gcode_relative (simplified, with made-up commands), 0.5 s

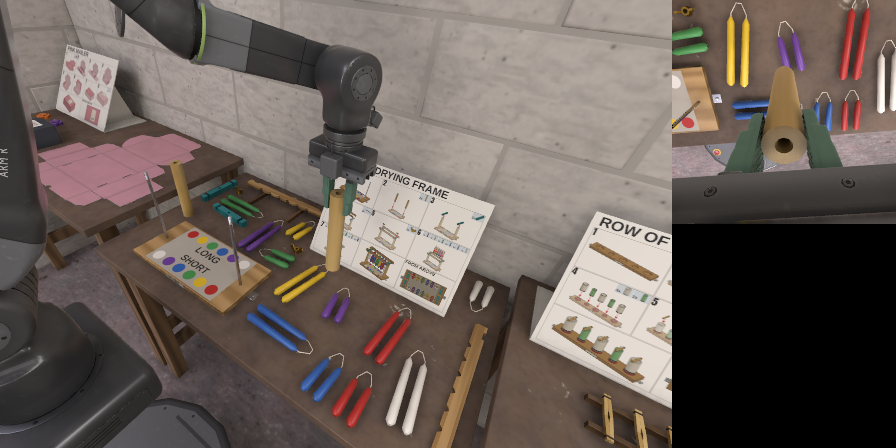R 516 -257 317, 0 0 -100, 1 -100 0, 31. Base. Camera 88 -502 649, 69 39 -61, 55 -83 8

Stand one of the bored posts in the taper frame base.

G91 G1 X-44.2 Y117.0 Z59.6 A0.0 B0.0 C0.0 S0.0
